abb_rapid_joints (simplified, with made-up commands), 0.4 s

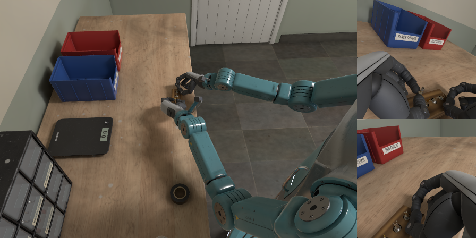R joints 44 6 -32 63 6 -38 82, 689 -71 22, 40 63 -67, 85 -53 0, 0, tips 18 40 103, 22 51 105, 6 45 63. L joints 33 -2 -28 73 -2 -32 86, 647 -11 46, 43 -77 -47, -87 -49 0, 0, tips 18 -35 106, 19 -55 108, 6 -44 69. Torso joints 347. Camera 155 494 809, 43 -45 -78, -74 -68 -1
T_ROB_R: MoveAbsJ [43.7,5.9,-32.1,63.2,6.0,-38.4,82.1], v10, fine, tool0;
T_ROB_R: g_MoveTo 0.0;
T_ROB_R: Set_thumb [18.2,40.2,103.1];
T_ROB_R: Set_index [22.5,50.5,105.1];
T_ROB_R: Set_middle [6.5,45.0,62.9];
T_ROB_L: MoveAbsJ [33.4,-1.9,-27.9,72.7,-2.1,-31.5,86.5], v10, fine, tool0;
T_ROB_L: g_MoveTo 0.0;
T_ROB_L: Set_thumb [17.8,-34.8,106.3];
T_ROB_L: Set_index [19.2,-54.6,107.7];
T_ROB_L: Set_middle [6.4,-43.8,68.5];
Set_torso [347.4];

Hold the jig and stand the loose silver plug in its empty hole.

T_ROB_R: MoveAbsJ [43.6,5.9,-32.1,62.9,6.0,-38.2,82.0], v10, fine, tool0;
T_ROB_R: Set_thumb [17.3,43.1,101.5];
T_ROB_R: Set_index [21.8,48.0,103.7];
T_ROB_R: Set_middle [6.5,45.0,63.5];
T_ROB_L: MoveAbsJ [33.0,-2.1,-28.7,72.8,-3.9,-31.4,88.4], v20, fine, tool0;
T_ROB_L: Set_thumb [18.1,-37.4,105.2];
T_ROB_L: Set_index [19.6,-52.1,106.5];
T_ROB_L: Set_middle [6.4,-43.8,68.4];
